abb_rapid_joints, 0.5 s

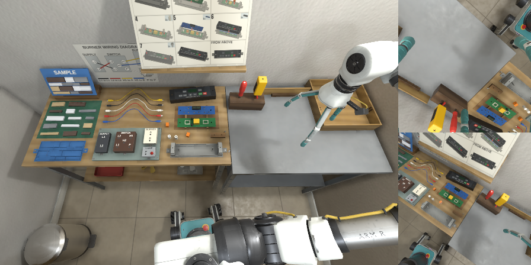R joints 13 124 2 94 -56 98 94, 390 -461 327, 0 0 -100, 0 100 0, 175, tips 0 -96 200, 83 48 200, -83 48 200. Torso joints 300. Camera 103 -20 954, 43 -6 -90, -15 -99 -1
MoveAbsJ [13.0,124.1,1.6,94.2,-55.5,97.6,94.4], vmax, fine, tool0;
g_MoveTo 174.9;
Set_thumb [0.0,-96.2,199.6];
Set_index [83.2,47.9,199.6];
Set_middle [-83.2,48.0,199.6];
Set_torso [299.7];

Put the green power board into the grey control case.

MoveAbsJ [15.6,120.6,-0.5,97.9,-58.6,96.8,90.4], vmax, fine, tool0;
g_MoveTo 153.6;
Set_thumb [0.0,-82.3,199.7];
Set_index [71.7,41.0,199.8];
Set_middle [-71.6,41.1,199.8];
